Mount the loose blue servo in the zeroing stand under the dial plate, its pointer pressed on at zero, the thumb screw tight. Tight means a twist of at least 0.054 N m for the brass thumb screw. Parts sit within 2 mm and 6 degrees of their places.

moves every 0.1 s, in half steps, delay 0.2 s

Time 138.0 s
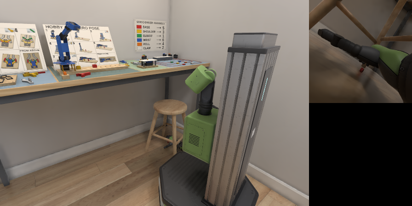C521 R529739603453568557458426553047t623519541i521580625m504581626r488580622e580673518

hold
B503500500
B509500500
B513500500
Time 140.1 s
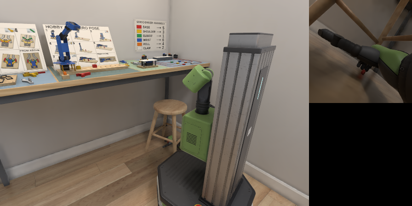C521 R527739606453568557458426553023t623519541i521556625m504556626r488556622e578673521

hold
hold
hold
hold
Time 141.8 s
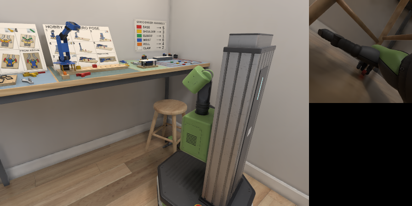C521 R527740606454568557458426553016t623519541i520549623m504550622r489543613e578674521

Rr500498498 B494500500
Rr500497497 B485500500
B472500500
Ri499500500 B462500500
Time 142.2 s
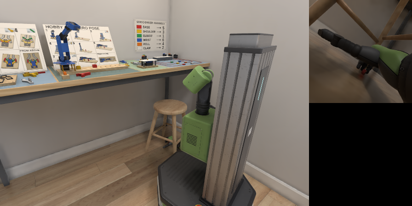C521 R528740605453568557458426553016t623519541i521550622m504550622r489545614e578674521

B452500500
B444500500
B437500500
B432500499
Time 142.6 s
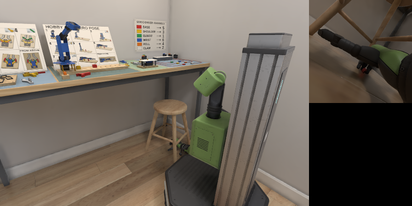C521 R540740594453568557458426553016t623519541i520550622m504550622r489544613e589674511

B430500499
B430500500
B432500500
B435500500
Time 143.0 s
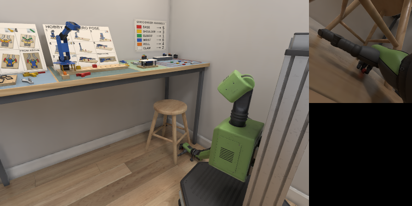C521 R561740575454568557458426553016t623519541i520550622m504550622r489544613e609674493

B440500500
B448500500
B457500500
B468500500
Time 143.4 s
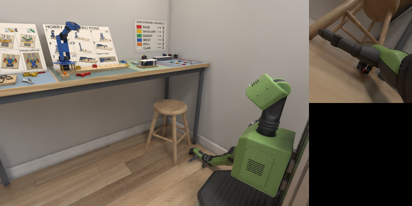C521 R580740558453568557458426553016t623519541i520550622m504550622r489544613e629674475

B479500500
B490500500
hold
hold
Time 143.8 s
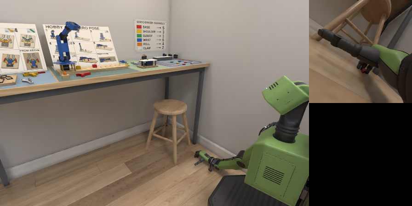C521 R589740550453568557458426553016t623519541i520550622m504550622r489544613e640674465

hold
hold
hold
hold
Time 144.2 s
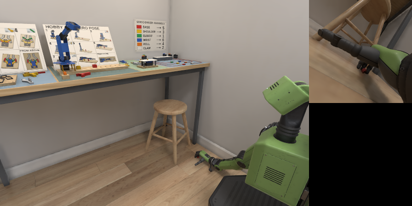C521 R589740550454568557458426553016t623519541i520550622m504550622r489544613e640674465

Ri500511502m500512503
Ri500510502m500511502
Ri500511502m500511501
Ri500512502m500512501
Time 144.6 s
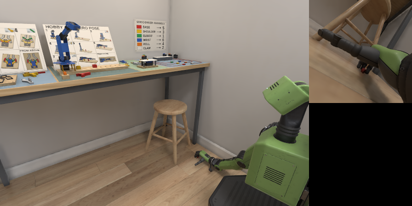C521 R589740550454568557458426553022t623519541i520555623m504557623r489544613e640674465

Ri500512501m500513501
Ri500512501m500513501
Ri500513500m500513501
Ri501511500
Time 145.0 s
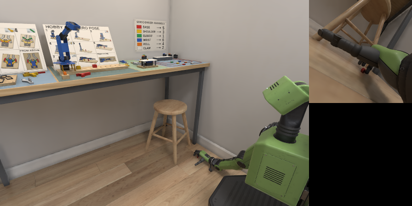C521 R589740550454568557458426553037t623519541i520570626m504572625r489544613e640674465

hold
hold
Ri500501500
R502498499
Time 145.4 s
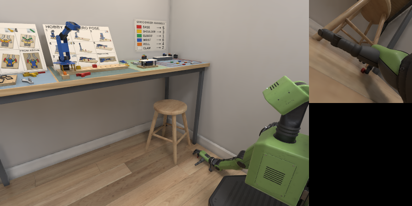C521 R589740550454568557458426553049t623519541i521582626m504583626r489544613e640674465

R504496500504498503500
R506494495505498502500
R504494489504496500500
R504498485502496499500
R500496487502496499500
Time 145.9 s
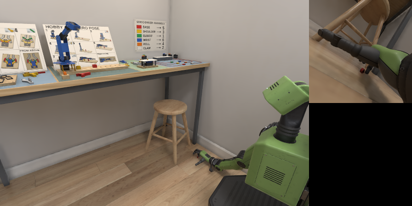C521 R590739549452566558458425551049t623519541i521582626m504583626r489544613e641674465

R496498491
R492498497
R489498501
R490498503
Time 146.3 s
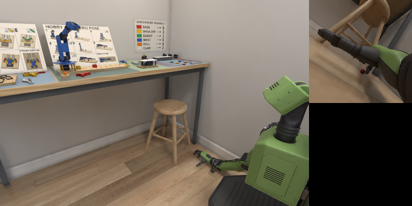C521 R590739547452566558456425549049t623519541i521582626m504583626r489544613e645676461

R492500502
R492500502
R492500502
R492498502
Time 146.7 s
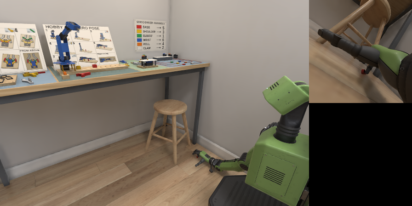C521 R588738547452566558456425549049t623519541i521582626m504583626r489544613e643675462

R494498501r501500500
hold
hold
hold
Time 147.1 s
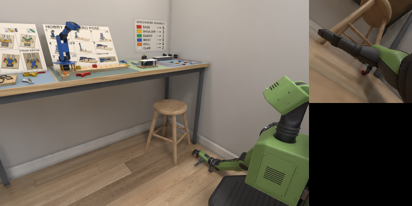C521 R586738547452566558456425549049t623519541i521582626m504583626r489544613e642675462

R500498500500500500500r499500500
hold
R500490500e500490500
R500476500e500476500
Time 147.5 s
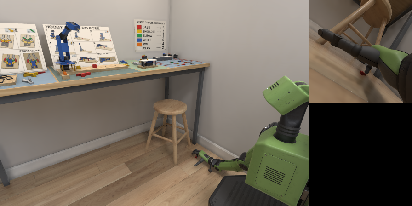C521 R586738547452566558456425549049t623519541i521582626m504583626r490544613e642675462

R500458500e505464497
R502446499e514460493
R502444499e514456493
R502448499e509454496
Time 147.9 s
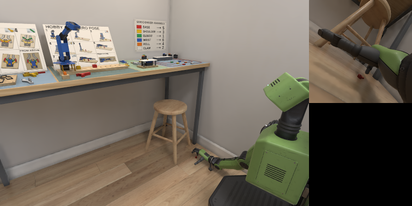C521 R586733547452566558456425549049t623519541i521582626m504583626r489544613e643671462

R499452498e502454499
R499452498e502454499
R499458498e493452504
R500470500e482456509
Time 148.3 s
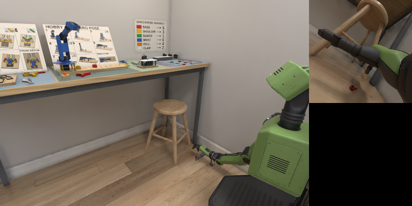C521 R586723547451566557456425549049t623519541i521582626m504583626r489544613e645662461

hold
hold
hold
hold
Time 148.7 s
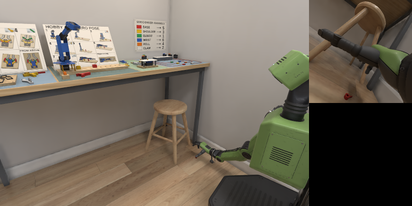C521 R586716547452566558456425549049t623519541i521582626m504583626r489544613e642653462

hold
Rt493490521i495517500m500473483r502491481
Rt475478549i494523498m502461450r501495456
Rt448472564r501499461
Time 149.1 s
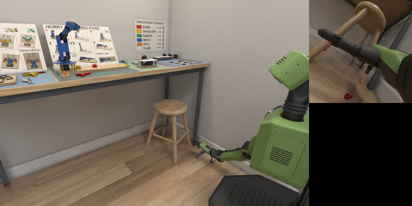C521 R586716547452566558456425549049t623518542i521583626m504581625r489543612e642654462

Rt422478557r499504478
Rt417491533m500499492
Rt444499513r500501497
Rt474502503
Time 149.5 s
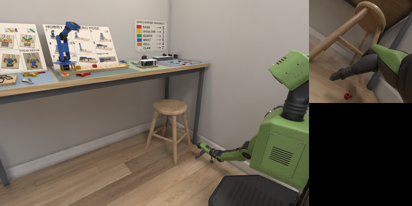C521 R586716547452566558456425549073t556486616i515605624m506544576r490539568e642654462

Rt492501501
hold
hold
hold
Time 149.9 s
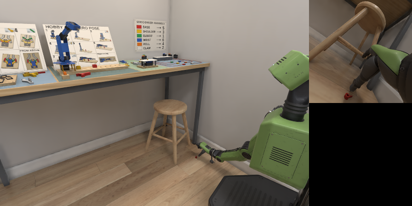C521 R586716547452566558456425549071t516488623i515605624m506544574r490540566e642654462

hold
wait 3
R510496484497496504500t500513502i500487502
R520490464494492510500t500517500i500482498
R529480437489488514500t500516497i500485496
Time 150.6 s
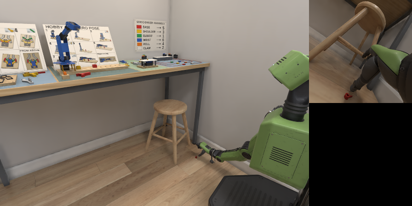C521 R586716547451566558456425549071t515488623i515605624m506544574r490540566e642654462

R527468418486484518500t500512490i500488486
R526460403485482519500t501512484i501489485
R522454398483480519500t501510487i501490489
R514450397483480519500t501512492i501490496
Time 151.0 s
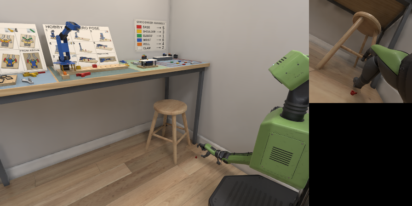C521 R591712533440565547459425552038t515509618i515582615m506544574r490540566e659657452

R510446397482482518500t501510497i501494499
R508444398483482515500t501505499i501495500
R508442398482482513500i500497500
R507440401480482514500t500499500i500498500
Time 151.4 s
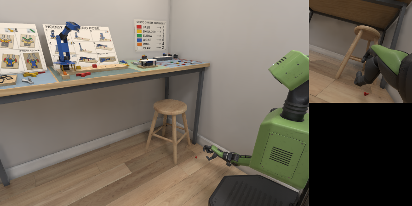C521 R594701512427562530461427556019t517523607i517571608m506544574r490540566e678655440

R506438402480484514500t500501500
R505436404480484514500t499500499i500497499
R505436409479484512500t500505498i501494497m500500498r500500498
R505442424483486511500t500501499i500498499m501500500r500500499
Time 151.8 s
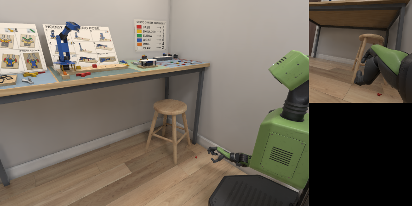C521 R594689490420558513461432561017t517524607i517569608m506544574r490540566e692648431

R505454442486490509500t500501501i499502501m500500501r500500501
R502474468492494506500r500500501
R501490488i500502501
hold
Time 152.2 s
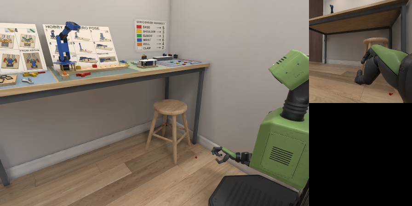C521 R595678475415553500460436566015t517526606i517567607m506543574r490540566e701641426

R500500500
hold
B505500507
B516500520
B530501537
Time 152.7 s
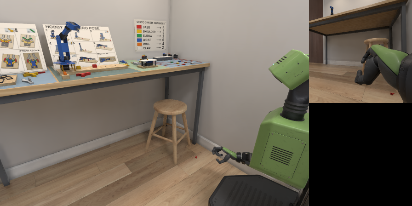C521 R595678475415553499460436566015t517526607i517568608m506543575r490540566e702640425

B542502551
B550503563
B557504570
B561504574
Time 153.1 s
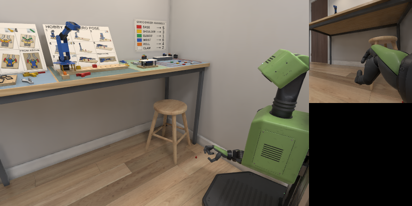C521 R578678478415552492454436562015t517526607i517568608m506543575r490540566e689640438

B562504574
R500498498 B559504572
B554503566
B546503555
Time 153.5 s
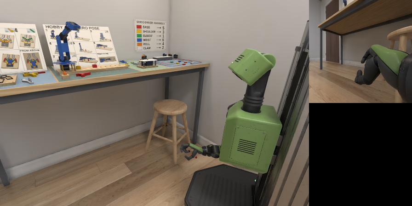C521 R539678480419553474442436551015t517526607i517568608m506543575r490540566e656640464

R500500500 B535502543
R500500500 B523501528
hold
R500502500
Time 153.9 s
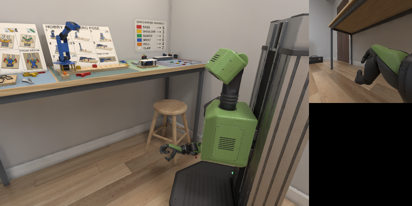C521 R508678476425553461434436541015t517526607i517568608m506544575r490540566e625640479

hold
hold
hold
hold
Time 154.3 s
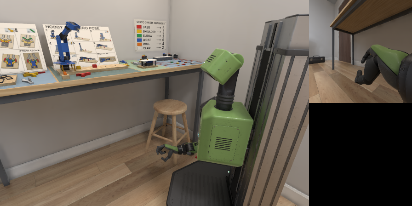C521 R504678475425553460434436540015t517526607i517568608m506544575r490540566e622641481

R512522510500500492500 B500500500
R525546523498502484500
R541570537499502474500
R553582546499504468500
R562586554499506464500
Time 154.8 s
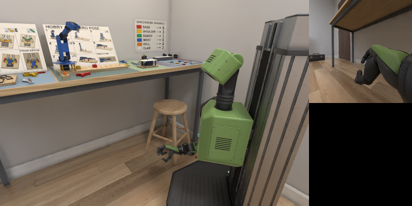C521 R507683477428556460431440540015t517526607i517568608m506544575r490540566e622640482

R568584556501506464500
R572578560501506466500
R576572562503508466500
R578566564503508466500
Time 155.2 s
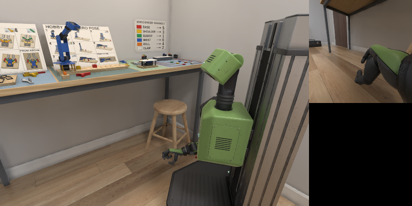C521 R519700488442572462420458543015t517526607i517568608m506544575r490540566e624634488

R580560567503510466500
R582554571505510468500
R584546573505510468500
R586540575507510468500
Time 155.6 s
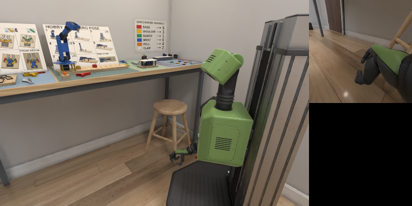C521 R536714501458584466415477547015t517526607i517568608m506544575r490540566e625628495

R588534577507512470500
R588528579509512470500
R588522581509512470500
R587514583511512472500
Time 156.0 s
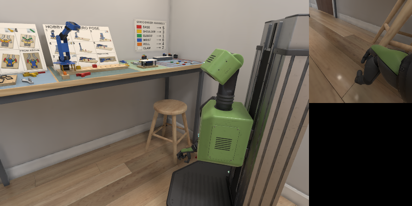C521 R554723517475593472415494553015t517526607i517568608m506544575r490540566e625622501

R587508583511512472500
R585500585513512472500
R583496585513512474500
R568492572511510480500
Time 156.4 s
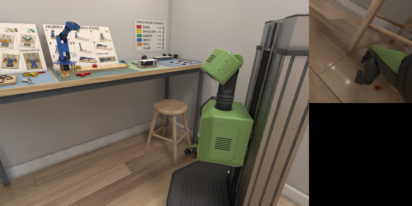C521 R573727534492598479420506560015t517526607i517568608m506544575r490540566e624616506

R552490554508508484500
R527494531
R510498512502502496500
hold
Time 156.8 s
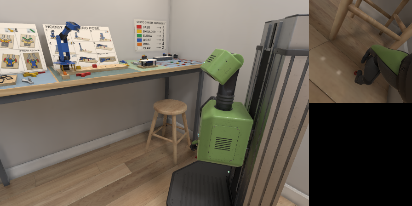C521 R588725549506599487426513566015t517526607i517568608m506544575r490540566e622612510

hold
R500516498504498502500
R502532496508496504500
R502550496512496508500
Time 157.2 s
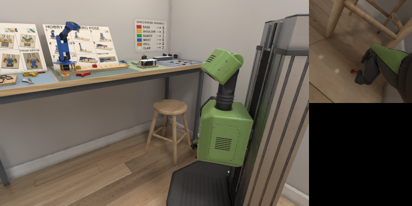C521 R589725551507599488427514567015t517526607i517568608m506544575r490540566e622611510

R502560498516494508500
R500560498514498508500
R500550498510504504500
R500536498506508502500
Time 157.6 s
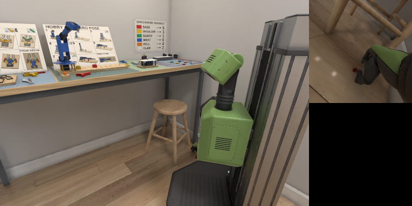C521 R590734551502600496425505566015t517526607i517568608m506544575r490540566e622624502

R500526500502508500500
R498512500502504500500
R500504500
hold
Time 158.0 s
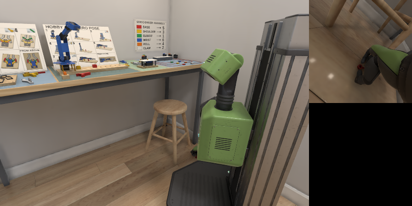C521 R590742550500600500427500569015t517526607i517568608m506544575r490540566e617634497

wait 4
R500498502
hold
hold
hold
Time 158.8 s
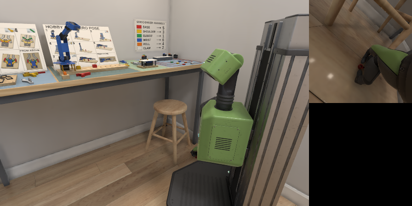C521 R590743550500600501427500569015t517526607i517568608m506544575r490540566e617634497

Rt500505500i500495500
hold
Rt501504500i501495500
Rt501502500i501495500
Ri501495500
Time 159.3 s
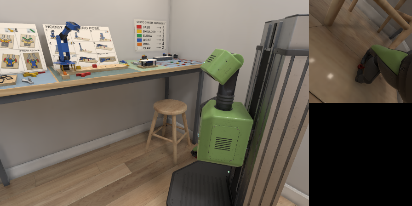C521 R590743551500600501427500569009t517530607i518564608m506543574r490540566e617634497

Rt500502500i500495500
Rt500503500i500495500
Rt500500499i500499499
Rt500502498i500497498m500500499r500500499
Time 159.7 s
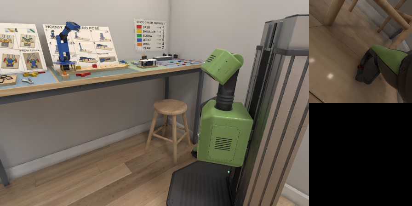C521 R590743551500600501427500569005t518531607i518559609m506543574r490540566e617634497

Rt500504497i501496497m500500497r500500497
hold
Rt500504499i501494498m500500497r500500497
R500496500m500500497r500500497
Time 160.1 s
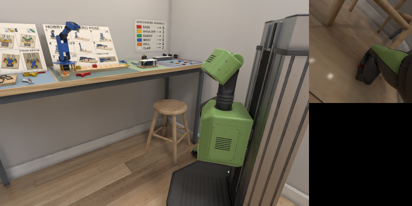C521 R590743551500600501427500569003t518533606i518558608m506544572r490540564e617634497

R500492500498500500500m500500497r500500497
R500486500m500500497r500500497
R500482500496500498500
R500474502496498498500m500500497r500501497
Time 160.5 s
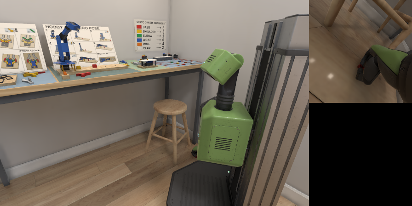C521 R590742551500600500427500569003t518533607i518558609m506544569r490540560e617633497

R500464502494498496500
R500456502492498496500m500500497
R500456500490498496500m500501497r500501499
R498466500492498498500
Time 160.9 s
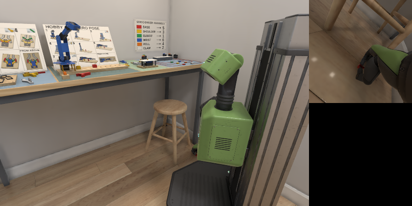C521 R590736551503600496427504568003t518533607i518558609m506544566r490541557e621627501

hold
Ri501494497r500501499
R502500498
hold
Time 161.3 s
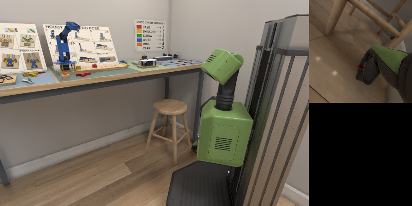C521 R590730551504600492426508567004t518533607i518558609m506545563r490542557e623619506

R500498500
R500494500
R500486500e500486500
R500478500e500480498
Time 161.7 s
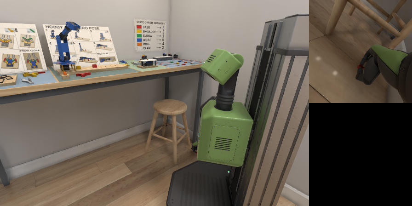C521 R590730551504600492426508567004t518533607i518558609m506545563r490543556e623618506

R500470500e500472498
R500468498e500468500
R500460498e500460500
R500454498e500454500
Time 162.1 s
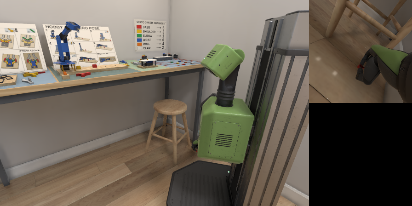C521 R590725551504600492426508567004t518533607i518558609m506545563r490543556e623614506

R502448500e500446504
R502442500e500440508
R500440500e500438510
R500444498e500444506
